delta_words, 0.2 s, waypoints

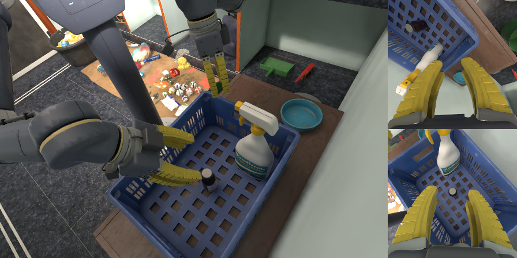R -74 413 209, 58 79 18, 16 11 -98, 66. L 5 397 409, 13 97 -20, -12 22 97, 40. Camera 629, -13 81 57, 99 15 0

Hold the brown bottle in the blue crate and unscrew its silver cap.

R right 23 down 30 away 10 tipnear 4 ccw 6 tipright 8 open 1 L left 27 up 16 near 45 tipaway 1 cw 21 tipright 6 close 1
